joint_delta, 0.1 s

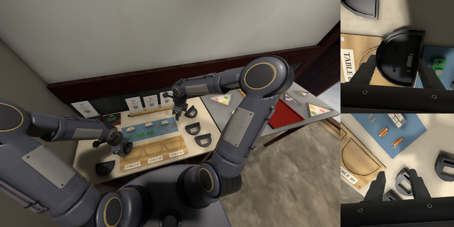R joints 3 27 15 107 -33 56 -23, 434 -179 152, 0 0 -100, 81 -58 0, 40. L joints -1 33 1 126 -46 30 -47, 358 193 44, 0 0 -100, 100 0 0, 70. Torso joints 526. Base. Camera 45 -19 727, 58 -16 -80, -26 -97 0

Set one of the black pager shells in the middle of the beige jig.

R514584507492436441384500 L387536505509504494623494 B500500500
